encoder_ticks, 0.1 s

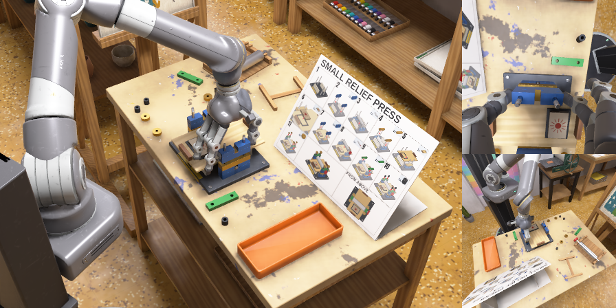R joints -43 55 -74 113 33 71 129, 529 -129 113, -6 -12 -99, -92 39 1, 84, tips 0 -57 176, 30 94 177, 0 50 178, -30 95 176. Torso joints 779. Base. Camera -462 -835 1305, 57 41 -71, 58 -81 0
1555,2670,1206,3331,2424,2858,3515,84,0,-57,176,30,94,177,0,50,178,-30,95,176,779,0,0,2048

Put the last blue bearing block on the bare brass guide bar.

1560,2681,1218,3336,2447,2842,3512,69,0,-39,175,30,94,177,0,25,174,-30,96,176,779,0,0,2048
